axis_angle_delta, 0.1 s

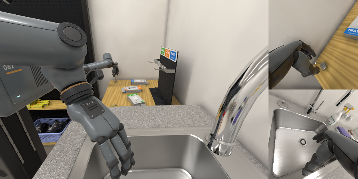R 521 -262 192, 0 0 -100, 82 -57 0, 96, tips 17 -13 122, 29 106 123, 6 107 125, -18 107 121. L 337 720 83, -7 9 -99, -29 -95 -7, 37, tips 17 -20 123, 26 -73 125, 6 -73 124, -15 -74 121. Base. Camera 593 -466 440, -5 92 -40, 100 5 0

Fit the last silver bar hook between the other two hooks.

right position: 0.0 0.0 0.0
left position: -0.2 0.3 -3.3; rotation: -0.39 -0.56 0.73 0.5; gripper: 3.7; thumb: 0.0 0.0 0.0; index: 0.0 0.0 0.0; ring: 0.0 0.0 0.0
base: 0.0 0.0 0.0
